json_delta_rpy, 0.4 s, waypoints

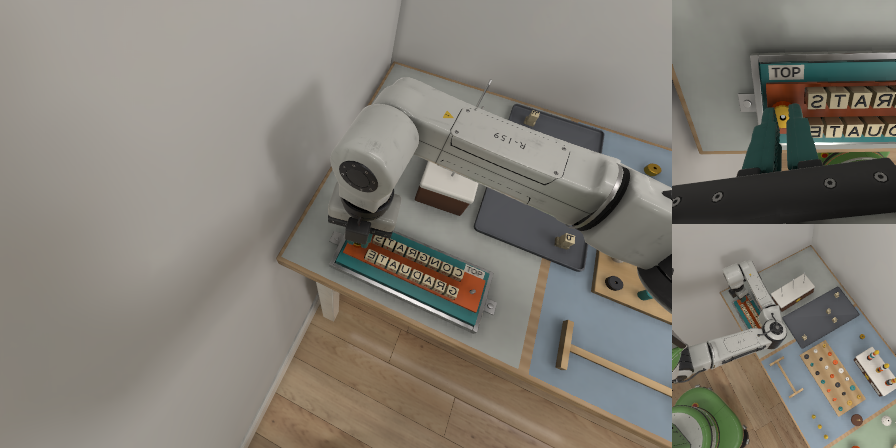R 722 208 853, 0 0 -100, -10 -100 0, 12. Base. Head 11 64. Camera 502 206 1352, 43 8 -90, 19 -98 0

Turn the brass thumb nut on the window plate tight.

{"arm": {"position": {"x": 1.1, "y": -0.6, "z": -10.3}, "rotation": {"roll": 0.0, "pitch": 0.0, "yaw": -51.9}}, "head": {"pan": 0.2, "tilt": -0.1}}
